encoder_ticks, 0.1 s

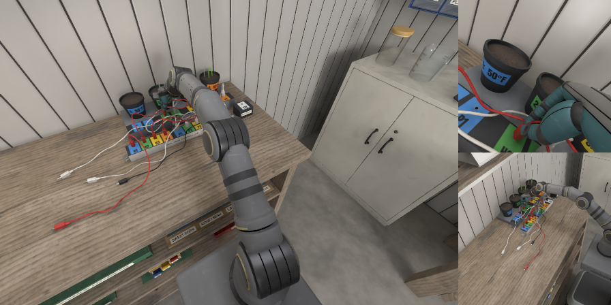R joints 11 52 11 47 12 40 -10, 718 4 81, 11 24 -97, 99 1 11, 0, tips 13 32 105, 14 45 106, 5 38 55. Torso joints 480. Base. Head -30 49. Camera 6 119 570, 57 -34 -75, -51 -86 0
2168,2636,2171,2581,2184,2506,1937,0,13,32,105,14,45,106,5,38,55,480,0,0,2048,1701,2602

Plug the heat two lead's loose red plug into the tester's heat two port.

2168,2645,2173,2595,2186,2486,1932,0,14,39,102,15,38,103,5,38,55,480,0,0,2048,1702,2602
